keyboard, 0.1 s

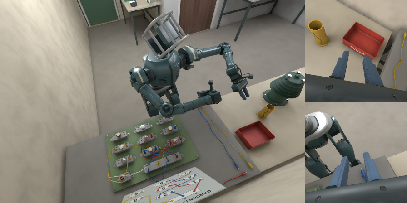R 294 810 660, -13 65 74, 99 0 17, 30. L 587 800 592, 49 65 -57, -76 0 -65, 30. Base. Camera 1005, -7 80 59, 100 9 0

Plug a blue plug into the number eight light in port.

R> f8
